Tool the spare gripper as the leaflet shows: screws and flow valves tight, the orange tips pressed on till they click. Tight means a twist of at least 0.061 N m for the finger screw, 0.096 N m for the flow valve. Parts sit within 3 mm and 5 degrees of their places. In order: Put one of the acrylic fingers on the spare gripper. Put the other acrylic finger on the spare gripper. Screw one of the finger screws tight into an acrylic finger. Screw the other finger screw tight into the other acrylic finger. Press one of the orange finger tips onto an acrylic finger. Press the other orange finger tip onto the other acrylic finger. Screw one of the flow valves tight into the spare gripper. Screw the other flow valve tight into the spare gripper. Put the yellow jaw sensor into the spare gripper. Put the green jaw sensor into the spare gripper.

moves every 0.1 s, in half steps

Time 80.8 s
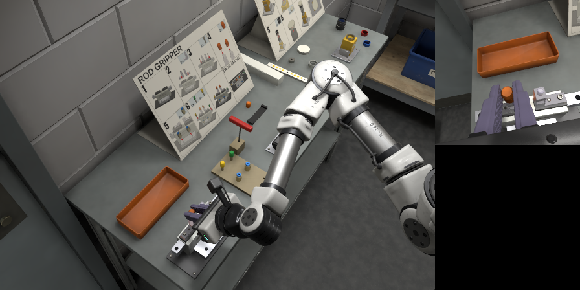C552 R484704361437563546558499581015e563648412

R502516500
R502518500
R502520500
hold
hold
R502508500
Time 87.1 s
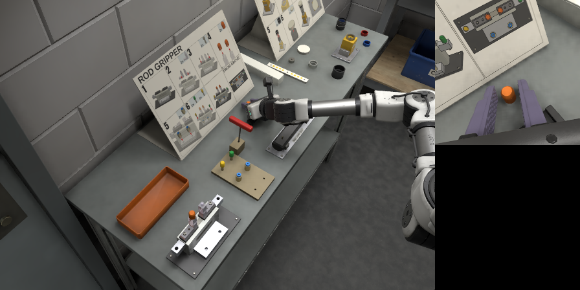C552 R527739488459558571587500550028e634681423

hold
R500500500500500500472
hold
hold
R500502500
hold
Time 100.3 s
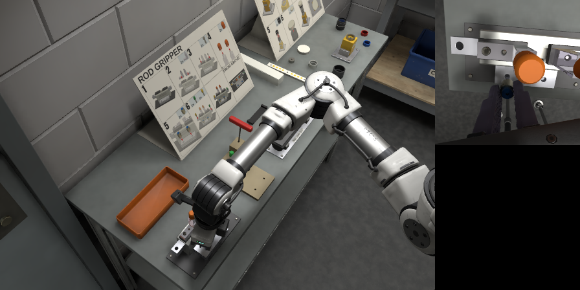C552 R494725351493600503531499595017e561658413

R500530500
R500518500
hold
hold
hold
R500502500500500502500
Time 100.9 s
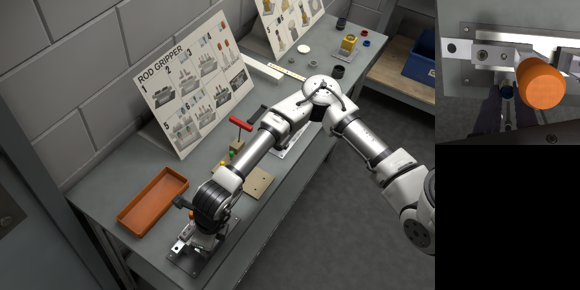C552 R493729351493600503531500595017e560660413

R500506500
R500508500500498502500
R500508500
R500506500500500500500
R500506500
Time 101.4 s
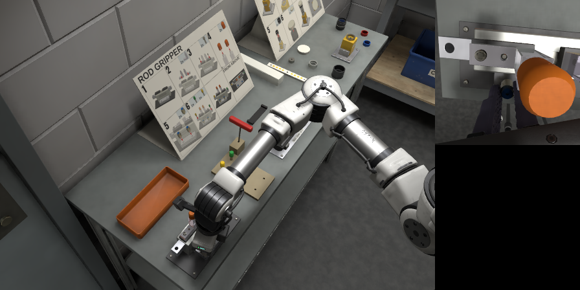C552 R493731351492600503530500595017e561661413

hold
hold
R498502500500502500500
R498502500498510500500
R498502500496542502500e500508500
R498502500494574502500
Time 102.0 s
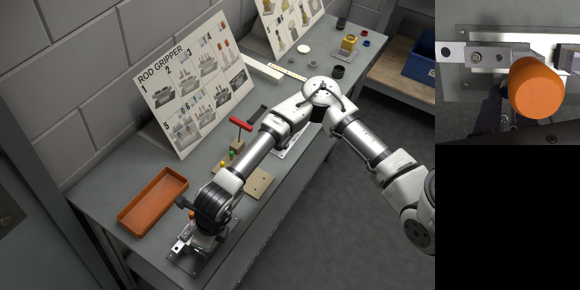C552 R493731351492600503543501591017e561661413

R498500500492588503500
R498500500492586503510
R498500500494554502503
R500500498496520502500
R507502487498504502500
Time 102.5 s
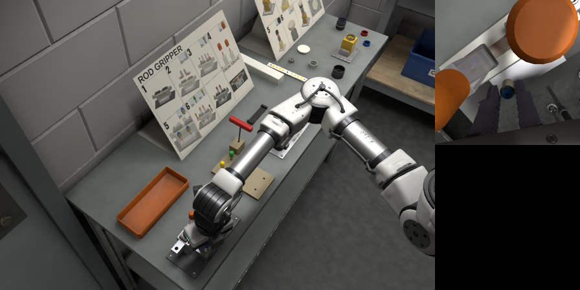C552 R493731351492600503584505553020e560662413

R515502483
R512500501
R502500526
R487500533
R476500528
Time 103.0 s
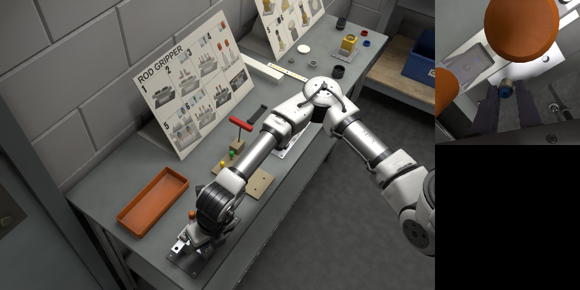C552 R493731352491600502584506554021e562662414

R482500501
R494500474
R513500467
R524500472
R518500499
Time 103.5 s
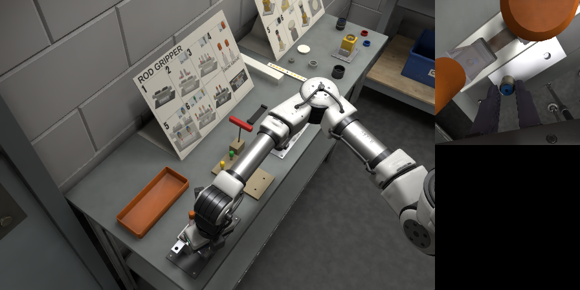C552 R494731350492600503585505553021e560661412

R506500526
R487500533
R476500526
R482500501
R494500474
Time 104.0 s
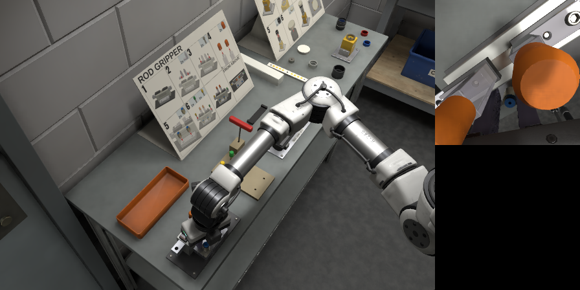C552 R492731353492600503585505553021e561662413

R513500467
R524500472
R518498499
R506498526
R487500533
